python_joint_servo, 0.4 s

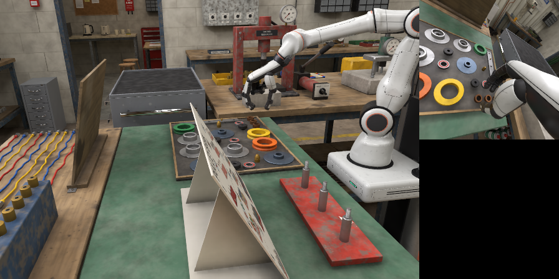R joints 33 -19 125 -5 45 -22, 460 -215 110, -1 1 -100, 89 -45 -2, 41, tips 21 35 176, 34 97 178, 9 97 178, -14 57 94, -31 55 84. Torso joints 347. Base. Camera 854 1090 501, -12 -92 -37, -99 14 -3
arm.servo_j([0.575, -0.336, 2.175, -0.095, 0.791, -0.378])
arm.gripper.move(0.041)
arm.move_thumb(0.021, 0.035, 0.176)
arm.move_index(0.034, 0.097, 0.178)
arm.move_middle(0.009, 0.097, 0.178)
arm.move_ring(-0.014, 0.057, 0.094)
arm.move_little(-0.031, 0.055, 0.084)
torso.move(0.347)
base.move(0.000, 0.000, 0.000)

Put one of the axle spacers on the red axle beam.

arm.servo_j([0.600, -0.323, 2.198, -0.071, 0.746, -0.386])
arm.move_little(-0.030, 0.055, 0.084)
